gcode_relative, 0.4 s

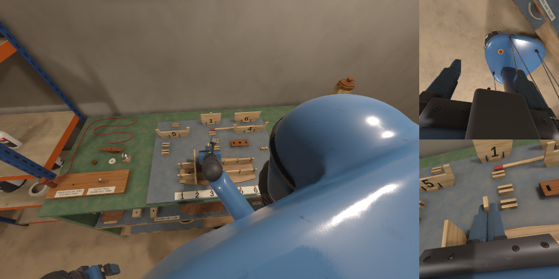R 441 -314 993, 69 -45 -57, -55 -84 0, 5. L 270 281 930, 0 0 -100, 0 -100 0, 94. Base. Head -38 53. Camera 89 -46 1658, 47 -37 -80, -62 -79 0

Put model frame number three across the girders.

T1 G91 G1 X-0.4 Y0.4 Z-10.3 A0.0 B0.0 C0.0 S0.0
